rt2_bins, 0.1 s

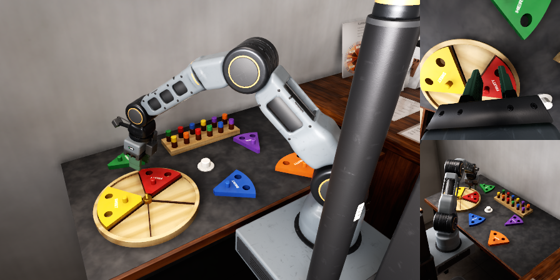R 516 327 84, 20 15 -97, 60 -80 0, 33. Base. Camera -251 493 621, 74 -41 -53, -50 -87 -3

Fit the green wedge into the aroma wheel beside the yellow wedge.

0 148 132 128 130 126 130 166 128 128 128
